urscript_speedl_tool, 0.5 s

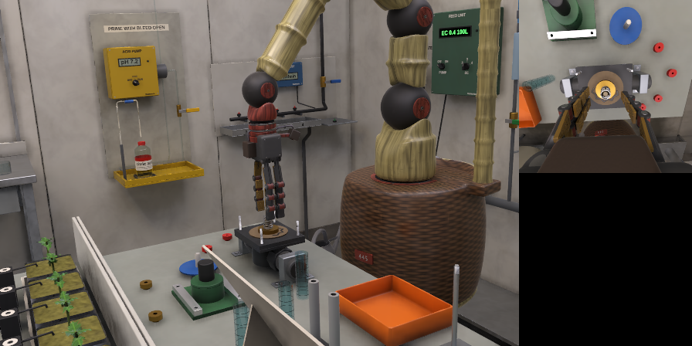R -1 363 1203, 1 100 1, -44 0 90, 66. Camera 513, -1 23 97, 100 5 0

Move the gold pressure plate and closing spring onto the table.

speedl(in_tool([-0.001, -0.001, 0.066, 0.00, 0.00, 0.00]), a=5)
rq_move(128)
